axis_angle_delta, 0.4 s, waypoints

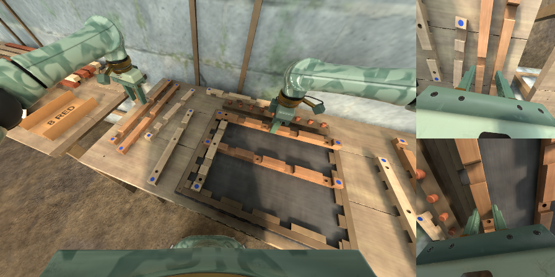R 533 -253 46, 0 -1 -100, -93 36 0, 28. L 629 276 103, 0 0 -100, 45 89 0, 44. Base. Head 0 54. Camera 181 0 454, 59 0 -81, 0 -100 0

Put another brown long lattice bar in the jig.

right position: 0.0 0.0 -1.0; rotation: 0.04 0.78 -0.62 0.7; gripper: 0.0
left position: 0.0 0.0 0.0; rotation: 0.67 0.41 0.61 0.2
base: 0.0 0.0 0.0
head: -0.1 0.1
